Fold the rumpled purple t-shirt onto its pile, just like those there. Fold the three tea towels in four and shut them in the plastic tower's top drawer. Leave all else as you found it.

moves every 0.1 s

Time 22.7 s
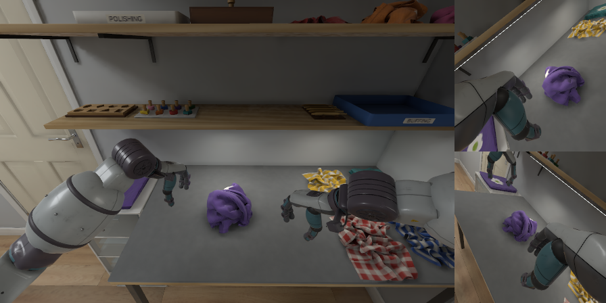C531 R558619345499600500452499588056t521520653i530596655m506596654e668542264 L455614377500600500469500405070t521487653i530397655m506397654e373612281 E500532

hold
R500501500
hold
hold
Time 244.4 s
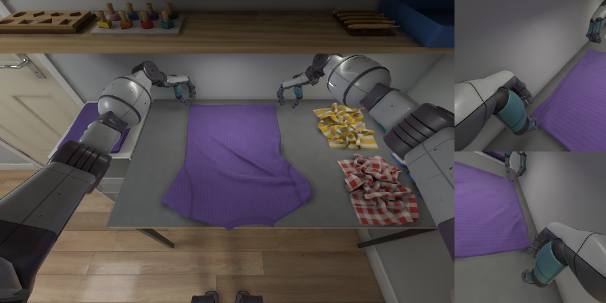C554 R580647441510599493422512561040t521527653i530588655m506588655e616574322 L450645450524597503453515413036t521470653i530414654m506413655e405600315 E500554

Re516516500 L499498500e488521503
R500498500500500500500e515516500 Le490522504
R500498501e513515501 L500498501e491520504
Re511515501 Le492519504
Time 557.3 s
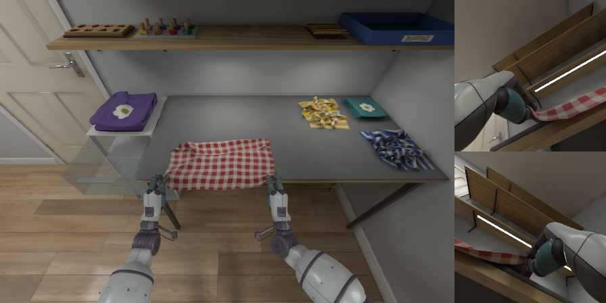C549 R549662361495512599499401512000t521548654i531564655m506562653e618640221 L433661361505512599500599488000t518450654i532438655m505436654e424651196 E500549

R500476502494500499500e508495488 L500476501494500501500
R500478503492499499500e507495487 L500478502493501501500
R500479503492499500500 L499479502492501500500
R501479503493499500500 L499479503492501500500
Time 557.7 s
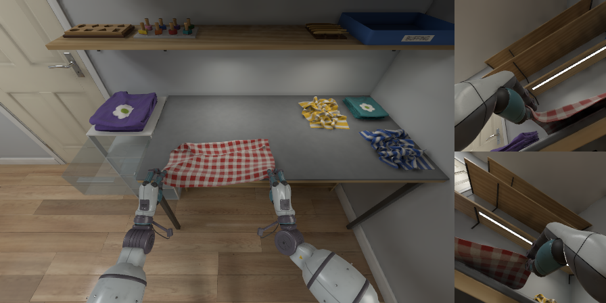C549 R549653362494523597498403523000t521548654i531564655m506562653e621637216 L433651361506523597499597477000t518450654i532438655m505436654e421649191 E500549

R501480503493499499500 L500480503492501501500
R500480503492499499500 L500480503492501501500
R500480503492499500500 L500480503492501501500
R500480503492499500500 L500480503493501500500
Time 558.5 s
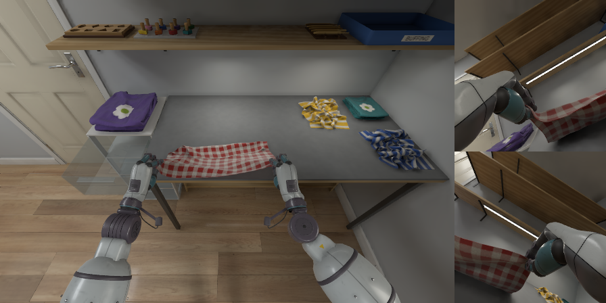C549 R549637365492545589496411545000t521549654i531564655m506562653e621636211 L433635364508545589496589455000t518450653i532438655m505436654e415647192 E500549

R500479504492499499500 L500480504492501501500t508460481
R501479503492499499500 L500479504492501501500
R501479503492499499500 L501478504492501500500
R501478503491499499500 L501476504492501500500
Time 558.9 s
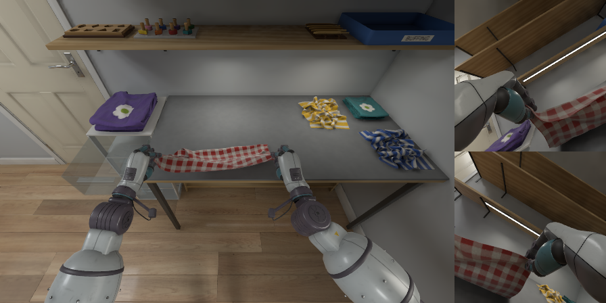C549 R549628366492555583494416555000t521549654i531564655m506562653e631630219 L433627365509555583494583445000t518449653i532438655m505436654e410647196 E500549

R502476503491499499500 L501475503492501501500
R502476503492498499500e529472531 L502476503492501502500
R502476503492498499500e527472530 L502476503492501501500
R502476504492499499500e523472530 L502475504492501501500e490500527
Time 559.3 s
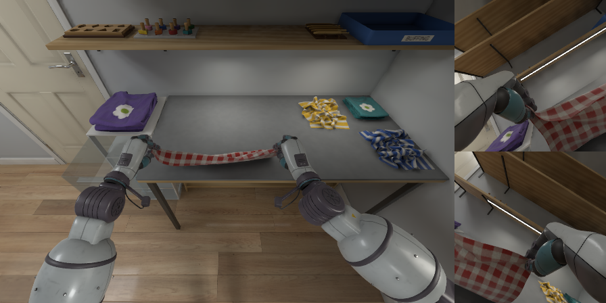C549 R550618367491565576492424564000t521549654i531564655m506562653e643619232 L434617366509565576492576436000t518449653i532438655m505436654e405647205 E500549

R503476504492499499500 L502475504492501501500e488499529
R502475503492499499500 L502475504492501501500e485497531
R502476503492499499500 L502476503492501501500e482495533
R502474503492499499500 L501474504493501501500e482493536
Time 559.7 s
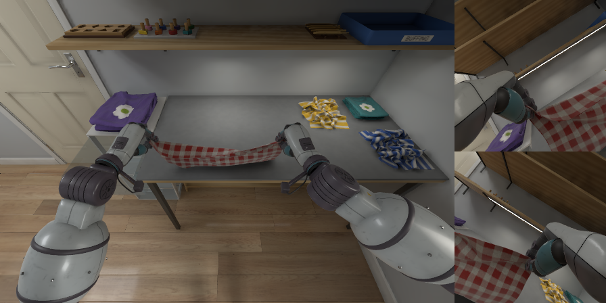C549 R551608368491573568490431572000t521549654i531564655m506562653e650609244 L435607368509573568490568428000t518449653i532438655m505435654e400646219 E500549

R502476503491499499500 L501475504492502501500e481492537
R502475503492498499500 L502475503492502501500e482490538
R502475502493499499500 L502475501493501501500e484490536
R503475500495500499500 L502475501495500501500
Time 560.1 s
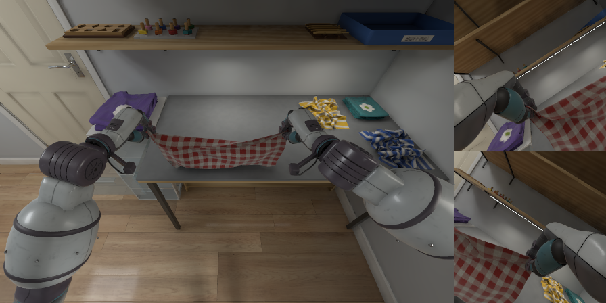C549 R552598369491580559488440579000t521549653i531564655m506562653e654599254 L435597368509580559488560421000t518448653i531439654m505434655e393642234 E500549

R502475499496500500500 L502475500496500500500
R502474499496500500500 L502474500496500500500
R502474500496500499500 L502474499496500501500
R502475500496500499500 L502475500496500501500
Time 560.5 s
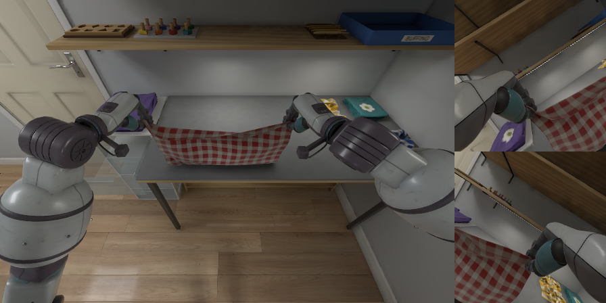C549 R553587369492583554487445582000t520549653i531564655m506562653e656593261 L436586368508583555488555418000t517448653i531439654m505434655e388637248 E500549

R502475500496500499500 L502475500496500500500
R503474500496500500500 L503475500496501500500
R503475499496500500500e502483516 L503475499495501501500
R502477499496500499500 L502476499496500501500
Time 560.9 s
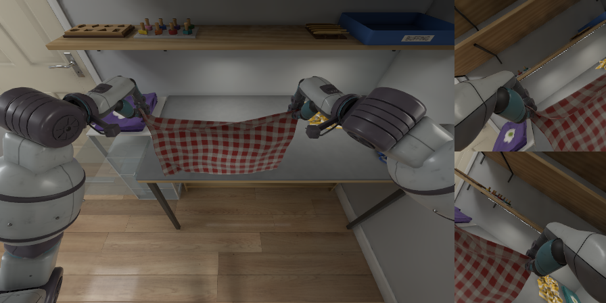C549 R554577368492587550487450586000t520549653i531564655m506562653e656588268 L438576368508587549487550414000t517448653i531439654m505434655e384631261 E500549

R501485500 L501484500
R500495500 L501495500499500500500
hold
hold
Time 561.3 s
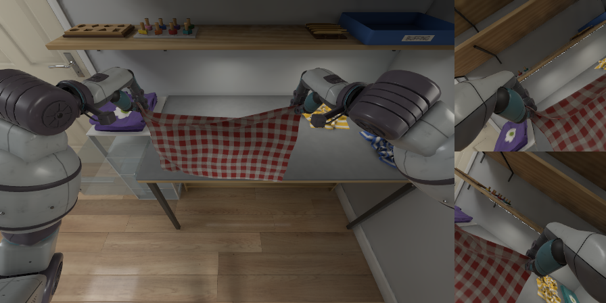C549 R554573368493588548487452587000t520549653i531564655m506562653e656585270 L438572367507588548487548413000t517448653i531439654m505434655e384628267 E500549

hold
hold
hold
hold
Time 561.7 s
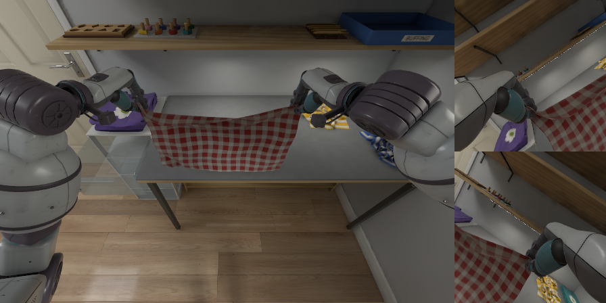C549 R554573368493588548487452586000t520549653i531564655m506562653e656585270 L438572367507588548487548413000t517448653i531439654m505434655e384628267 E500549

hold
hold
hold
hold
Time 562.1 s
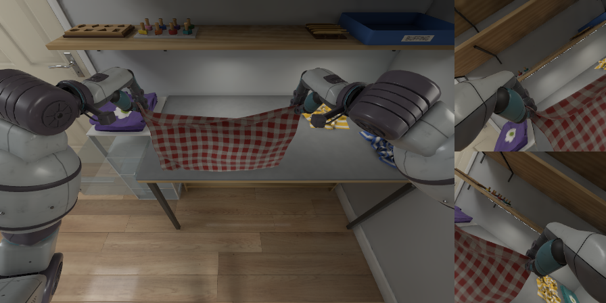C549 R554573368493588548487452586000t520549653i531564655m506562653e656585270 L438572367507588548487548413000t517448653i531439654m505434655e384628267 E500549

hold
hold
hold
hold
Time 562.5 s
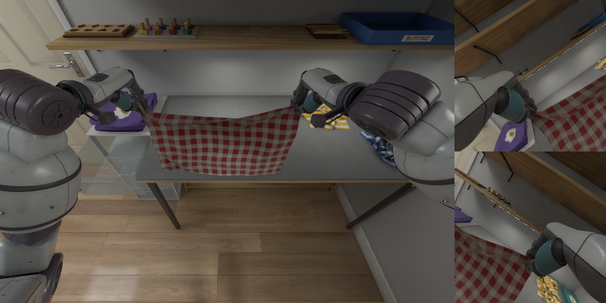C549 R554573368493588548487452586000t520549653i531564655m506562653e656585270 L438572367507588548487548413000t517448653i531439654m505434655e384628267 E500549

hold
hold
hold
hold
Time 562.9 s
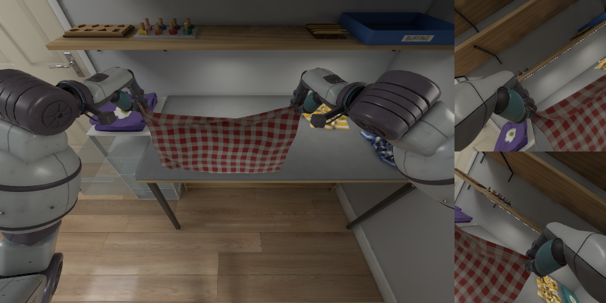C549 R554573368493588548487452586000t520549653i531564655m506562653e656585270 L438572367507588548487548413000t517448653i531439654m505434655e384628267 E500549

hold
hold
hold
hold
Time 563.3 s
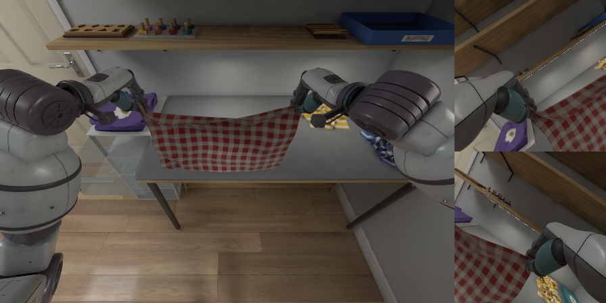C549 R554573368493588548487452586000t520549653i531564655m506562653e656585270 L438572367507588548487548413000t517448653i531439654m505434655e384628267 E500549

hold
hold
hold
hold
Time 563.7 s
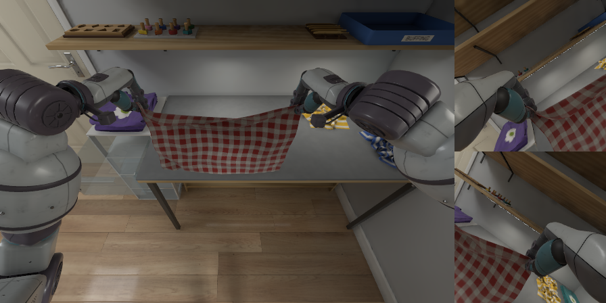C549 R554573368493588548487452586000t520549653i531564655m506562653e656585270 L438572367507588548487548413000t517448653i531439654m505434655e384628267 E500549

hold
hold
hold
hold
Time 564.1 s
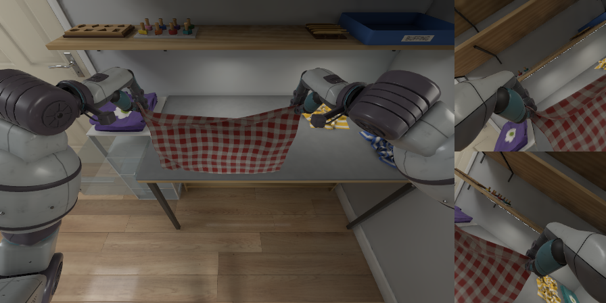C549 R554573368493588548487452586000t520549653i531564655m506562653e656585270 L438572367507588548487548413000t517448653i531439654m505434655e384628267 E500549

hold
hold
hold
hold
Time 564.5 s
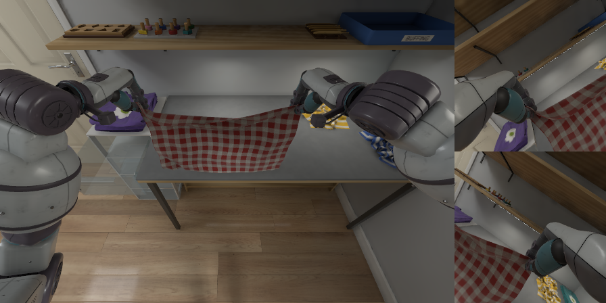C549 R554573368493588548487452586000t520549653i531564655m506562653e656585270 L438572367507588548487548413000t517448653i531439654m505434655e384628267 E500549

hold
hold
hold
hold
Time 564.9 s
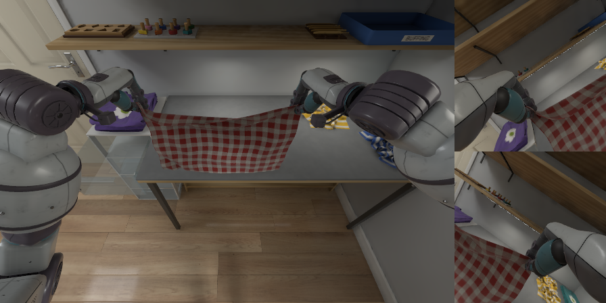C549 R554573368493588548487452586000t520549653i531564655m506562653e656585270 L438572367507588548487548413000t517448653i531439654m505434655e384628267 E500549

hold
hold
hold
hold
hold
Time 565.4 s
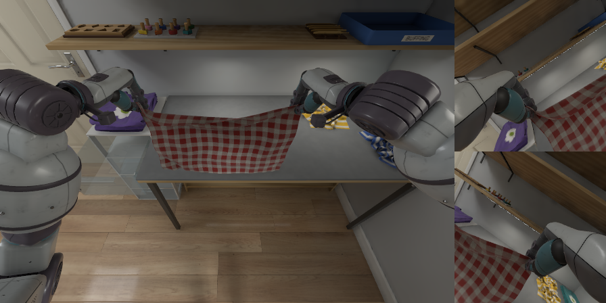C549 R554573368493588548487452586000t520549653i531564655m506562653e656585270 L438572367507588548487548413000t517448653i531439654m505434655e384628267 E500549

hold
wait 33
R501507494497500500500 L500508494497500500500
R502515488494500499500 L501515488494500501500
R503519484493500499500 L501519484493500501500
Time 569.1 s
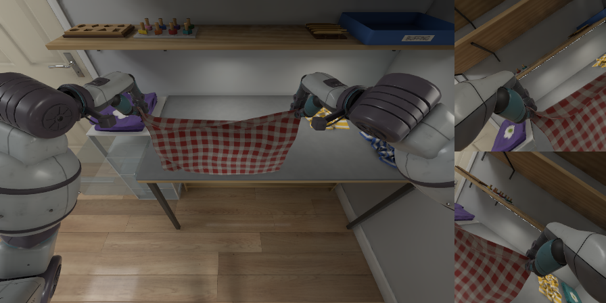C549 R554577365493589544486455588000t520549653i531564655m506562653e657585269 L438576365507590544487544411000t517448653i531439654m505433655e383628264 E500549

R503518484493500499500 L501518484493500501500
R503520486493500499500 L501520485493500501500
R502522489493500499500 L502521488493500501500
R502525491495500499500 L502525492495500501500
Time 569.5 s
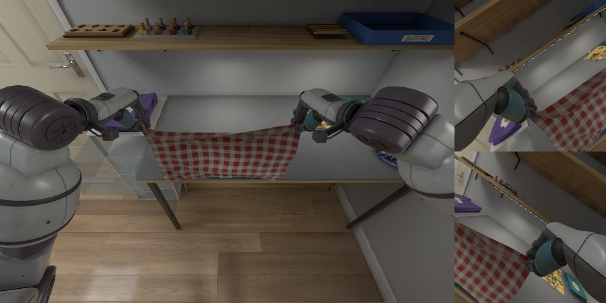C549 R556585359495593535486464592000t520549653i531564655m506562653e659584265 L439584358506593535487536408000t517448653i531439654m505433655e382630259 E500549

R502527494497500500500 L501527494497500501500
R502529496497500500500 L501529496497500501500e506511476
R502530497 L501530497e507511476
R501531498498500499500 L501531498498500500500
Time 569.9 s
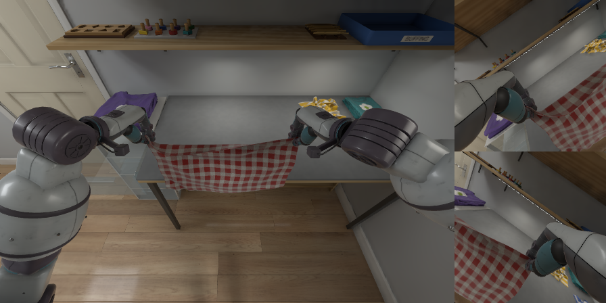C549 R556598357495595532486468594000t520549653i531564655m506562653e660586259 L439597357505595532486532406000t517448653i531439654m505433655e384634250 E500549

R501533499497500499500 L501533498497500500500
R501530500498500500500e500504491 L500530499498500501500
R501531499498500500500 L501531499498500501500
R502531498498500500500 L501531499498500500500
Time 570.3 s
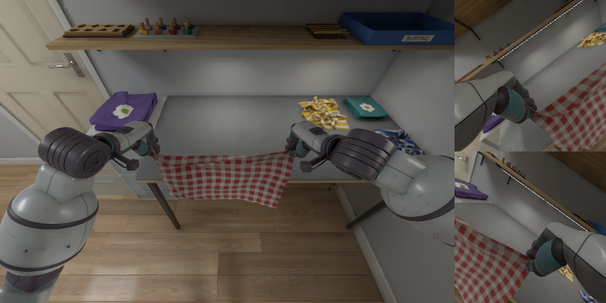C549 R557611356496596528485472595000t520549653i531564655m506562654e660589255 L439610356504596528486528405000t517447653i531439654m505433655e385637240 E500549

R501530499498500500500 L501531499498500500500
R501529501 L501530501
R500529503 L500529503
R501529504 L500529504
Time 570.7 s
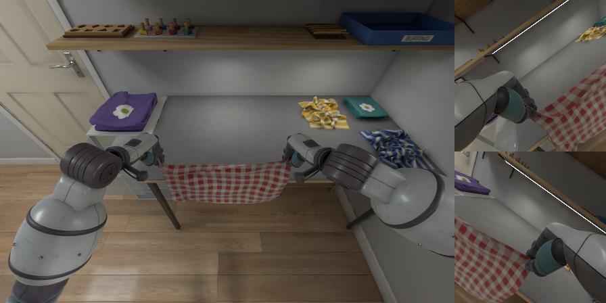C549 R557624357496596526485473595000t520549653i531564655m506562654e659593252 L440623356504596526486526405000t517447653i531439654m505433655e387639232 E500549

R500528504499500500500 L500528504499500500500
R500527505 L500528504
R500528505e495509497 L500528504
R501528505e496508497 L499528504
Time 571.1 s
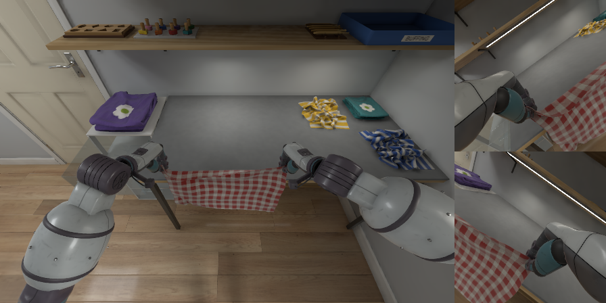C549 R557636359496597525485475596000t520549653i531564655m506562654e656598250 L440635358504597525486525404000t517447653i531439654m505433655e390641227 E500549

R501527505 L499527505
R500526507499500500500 L500526507
R500523510 L500523510500500501500
R500518517 L500519516
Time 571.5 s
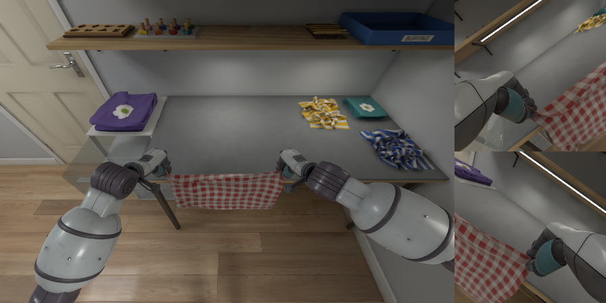C549 R557647362496597524485475596000t520549653i531564655m506562654e654602250 L439646361504597525485525404000t517447653i531439654m505433655e392642224 E500549

R500514519 L500514520
R500508514 L500507514
hold
L500499499
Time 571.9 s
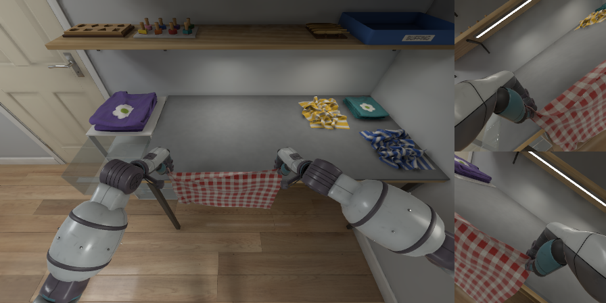C549 R557651367496597524485476596000t520549653i531564655m506562654e651605251 L439650366504597524485525404000t517447653i531439654m505433655e393643227 E500549

hold
hold
hold
hold
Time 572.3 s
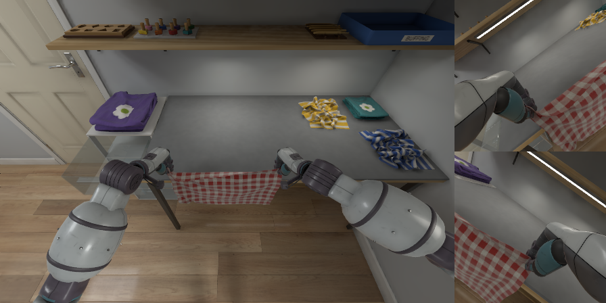C549 R557651367496597524485475596000t520549653i531564655m506562654e651605252 L439650366504597525485525404000t517447653i531439654m505433655e394643227 E500549

R501500500
hold
hold
hold
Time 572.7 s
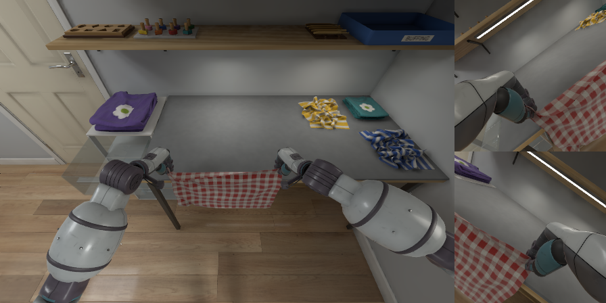C549 R558651367496597524485475596000t520549653i531564655m506562654e651605252 L439650367504597525485525404000t517447653i531439654m505433655e394643228 E500549

R500500501
R500501503 L500501503
R500504513 L500504513
R500506524 L500507524
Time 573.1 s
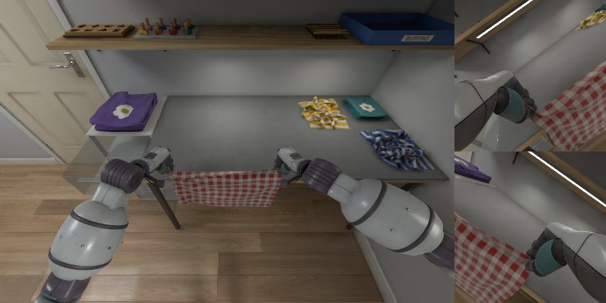C549 R558652370496597524485475596000t520549653i531564655m506562654e650606253 L439651369504597525485525404000t517447653i531439654m505433655e394643230 E500549

R500508530e489506518 L500509530
R500508531e489506519 L500509531
R500507530e488506518 L500507530
R500506529e488507517 L500506529
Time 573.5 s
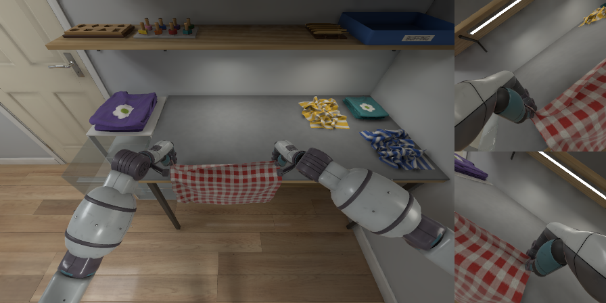C549 R557656382496597524485476596000t520549653i531564655m506562654e645609260 L439654381504597524485524404000t517447653i531439654m505433655e397643240 E500549

R501503530e488505518 L500503530
R500504530501500500500e488505518 L501504530
R500501532e488504519 L500502532
R500500532e487503519 L500501532
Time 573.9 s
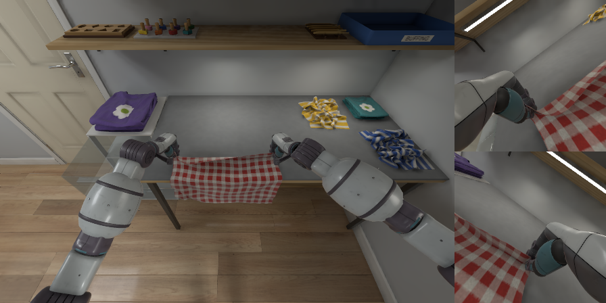C549 R557657395496597525485475596000t520549653i531564655m506562654e639611269 L439656395504597524485525404000t517447653i531439654m505433655e400643252 E500549

R500501532501500500500e487502519 L500501531501500499500
R500501532e487502519 L500500531502500499500
R501501531501501500500e487502519 L500501531
R501500531e487501519 L500501532
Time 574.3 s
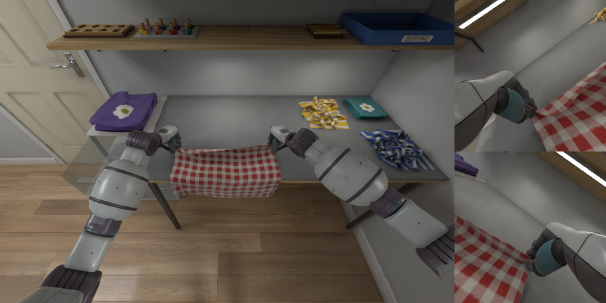C549 R557658409496597525485475596000t520549653i531564655m506562654e634612278 L439656408505597525486526404000t517447653i531439654m505433655e403641263 E500549

R501500532502500500500e486499520 L500500532
R500501532 L501501531
R500501532 L501501531502499500500
R500501532 L500501531
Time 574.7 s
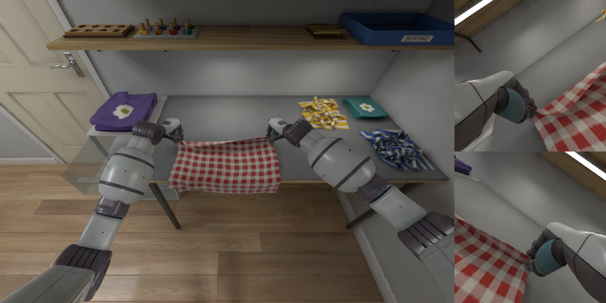C549 R557658423496596526485474595000t520549653i531564655m506562654e627611287 L439657422505596526486526405000t517448653i531439654m505433655e407637275 E500549

R500501532 L500501532
R500500531502500501500 L500500532
R501500531 L500501531502500500500
R501501531 L500501531
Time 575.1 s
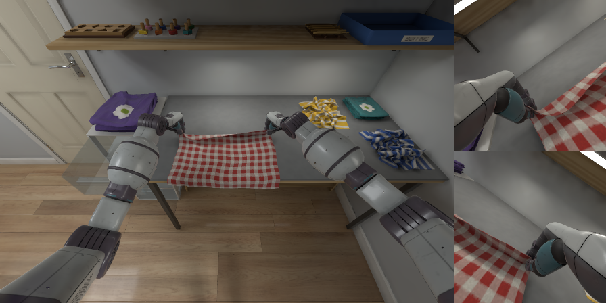C549 R557658436495596527485473595000t520549653i531564655m506562654e620610296 L439657435505596527486527405000t517448653i531439654m505433655e411633286 E500549

R500500532 L500500532
R500501532e483492523 L500501532
R500501532502500500500e482491523 L500501531501500500500
R501501532e480491522 L500502531
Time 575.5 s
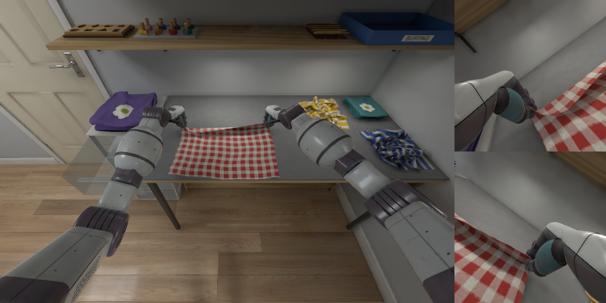C549 R557659450495596528485472595000t520549653i531564655m506562654e612607305 L439658449505596527486528405000t517448653i531439654m505433655e415626297 E500549

R500499532e478490522 L500499532502500500500
R500500528501501500500e479490520 L500501528
R500501516 L500502516
L500499505
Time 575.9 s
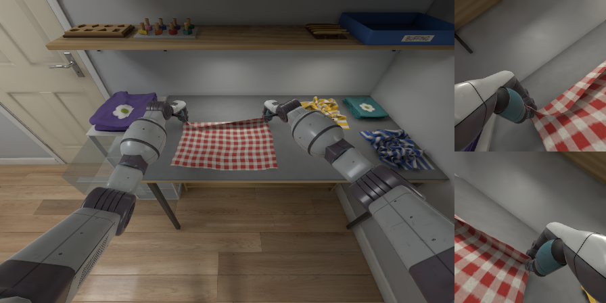C549 R557659461495596529485471595000t520549653i531564655m506562654e604603313 L439658460505596529486529405000t517448653i531439654m505433655e420619307 E500549

hold
hold
hold
R500501501 L500501501
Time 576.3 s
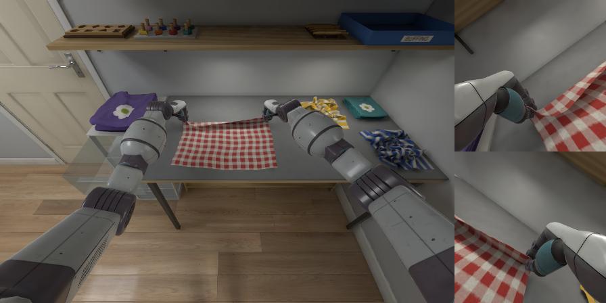C549 R557658461495596529486470594000t520549653i531564655m506562654e604603314 L439657460505596529486530406000t517448653i531439654m505433655e419619307 E500549

R500502501
L500500501
hold
hold
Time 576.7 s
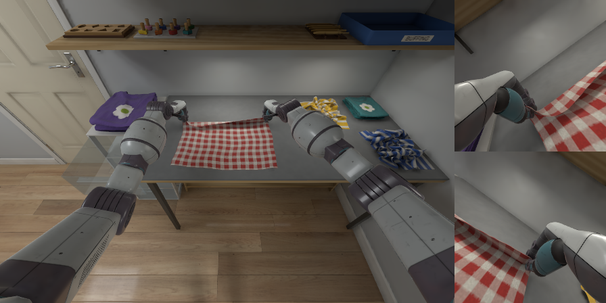C549 R557659461495596529486471594000t520549653i531564655m506562654e604603314 L439658461505596529486530406000t517448653i531439654m505433655e420619307 E500549

hold
hold
hold
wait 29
R499492493502500500500 L499491494501500500500
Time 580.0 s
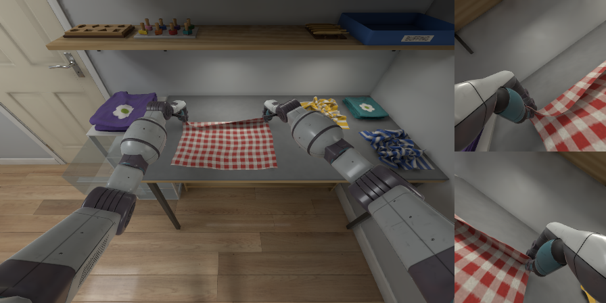C549 R557659461495596529486471594000t520549653i531564655m506562654e604603314 L439658460505596529486530405000t517448653i531439654m505433655e420619307 E500549

R499483485503500500500 L499483487503500500500
R500479480503500500500 L499479483504500500500
R499480479503500501500 L500482481504500499500
R500486477504500501500 L499486480504500499500
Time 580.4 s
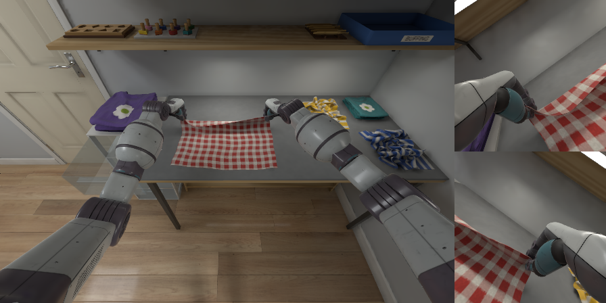C549 R557651454495594534486466593000t520549653i531564655m506562654e611606307 L439650455505594534486535407000t517448653i531439654m505433655e416624300 E500549

R499491476504499501500 L499491478504500499500
R499494473505499501500 L499493477504500499500
R499493472505500501500 L498494475505500499500
R499495470505500501500e516511474 L498495474505500499500
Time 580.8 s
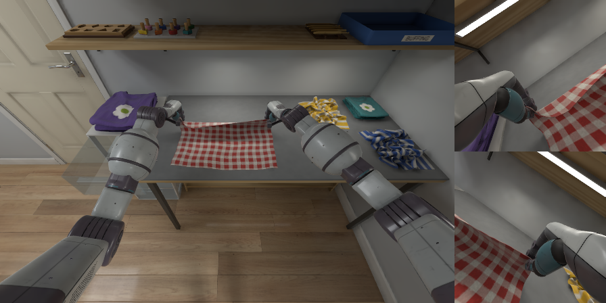C549 R557648443494591540486459590000t520549653i531564655m506562654e619611296 L438646444506591540487541410000t517448653i531439654m505433655e411631289 E500549

R499495471505500501500 L499495474505500499500
R499497471504500501500 L499496475505500499500
R499499471504500500500 L499499475504500499500
R499500471504500500500 L499500476504500499500
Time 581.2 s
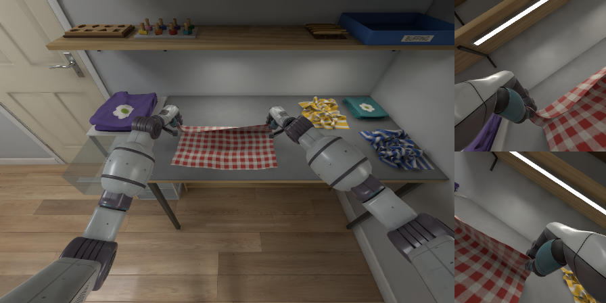C549 R556645431493588547486453587000t520549653i531564655m506562653e624616284 L438644434507588547487547413000t517448653i531439654m505433655e409637277 E500549

R498502472504500501500 L498501476504500500500
R499504472504500501500 L498504476504500500500
R499505472504500501500e507511472 L499505476504500499500
R499505472504500500500 L499505477504500499500
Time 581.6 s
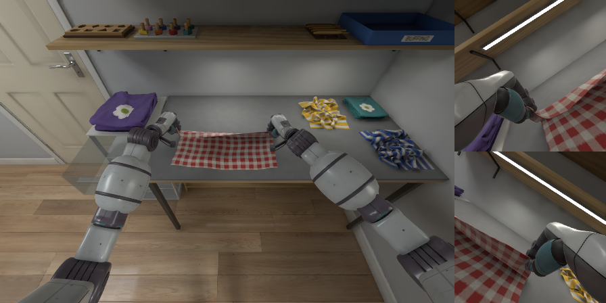C549 R556646419492585552487447584000t520549653i531564655m506562653e628621272 L438645424508585552488553416000t517448653i531439654m505433655e407642265 E500549

R498506472504500500500 L499505477504500499500
R498507473504500501500 L499506477504500499500
R499508474504500501500 L499508477503500499500
R499509475504500500500 L498509479503500500500
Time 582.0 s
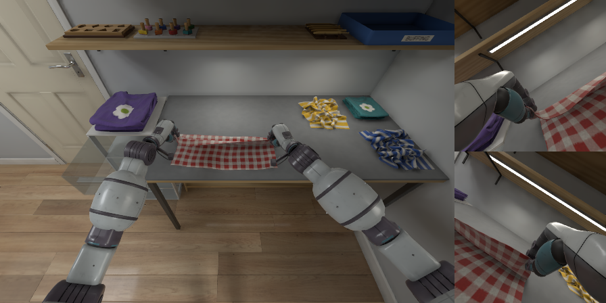C549 R556649407491582557488442581000t520549653i531564655m506562653e628627259 L437647414509582557488558419000t517448653i531439654m505433655e406645253 E500549

R499512477503500500500 L498511482503500500500
R499514479502500500500 L499514483503500500500
R499514480502500501500e496509475 L499514483503500499500
R499514479503500501500e494510474 L499514483503500499500
